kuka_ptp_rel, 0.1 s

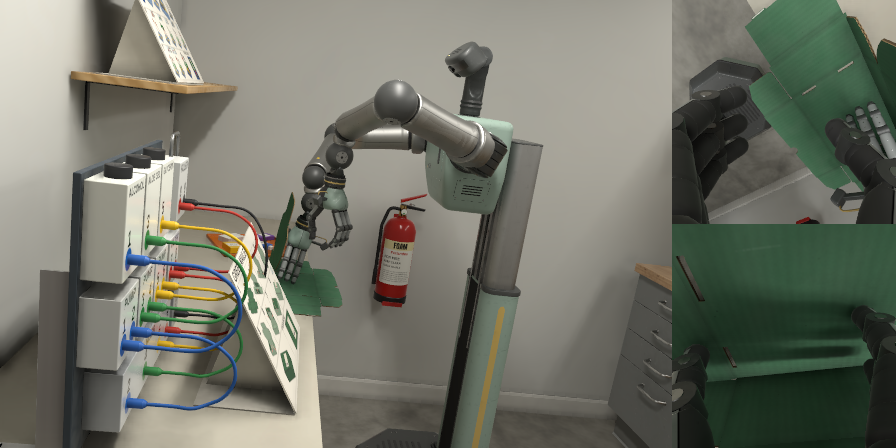R joints 85 17 -113 94 -60 -20 74, 539 -51 878, 24 3 -97, -2 100 2, 126, tips 0 -71 147, 23 61 151, 0 74 147, -23 74 146. L joints 113 37 -115 123 -71 7 -43, 449 167 1051, 4 0 -100, 81 -59 3, 62, tips 0 43 146, 23 -37 146, 0 -37 146, -23 -37 146. Torso joints 829. Base. Camera 578 1816 1451, -9 -97 -21, -99 6 13

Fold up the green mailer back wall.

R: PTP_REL {A1 -0.01, A2 -2.01, A3 -0.09, A4 -5.51, A5 -1.99, A6 5.68, A7 -3.33}
R: GRIP(125.8)
R: SET_index({index_x 0.0, index_y 6.5, index_z -2.4})
L: PTP_REL {A1 -1.18, A2 -0.58, A3 0.00, A4 3.61, A5 0.31, A6 -3.12, A7 6.78}
L: GRIP(17.8)
L: SET_thumb({thumb_x 0.0, thumb_y -7.0, thumb_z -3.8})
L: SET_index({index_x 0.0, index_y 6.0, index_z -1.2})
L: SET_middle({middle_x 0.0, middle_y 6.0, middle_z -1.2})
L: SET_ring({ring_x 0.0, ring_y 6.0, ring_z -1.2})
SET_torso({t1 -1.5})
